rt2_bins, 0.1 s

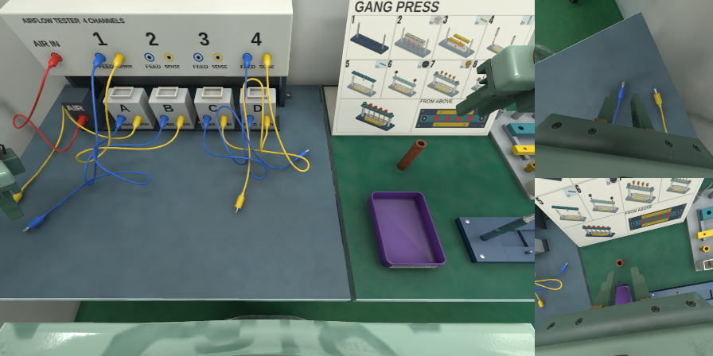R 466 -340 212, 35 0 -94, 0 -100 0, 26. L 350 482 73, -27 22 -94, 64 77 0, 26. Base. Head 0 59. Camera 154 0 508, 51 0 -86, 0 -100 0

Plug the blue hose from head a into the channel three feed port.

0 128 128 128 128 128 128 195 128 128 127 128 128 128 195 128 128 128 128 128
